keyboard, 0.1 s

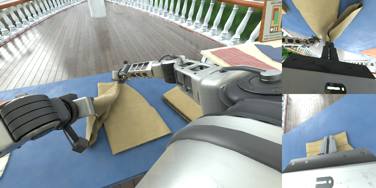R -166 509 650, -46 69 56, 89 34 31, 5. L -180 325 251, -1 75 66, -95 19 -23, 4. Base. Head -45 45. Camera 1344, 0 71 71, 100 0 0

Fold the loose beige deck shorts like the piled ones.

R> x5 L> d2 f1 x4
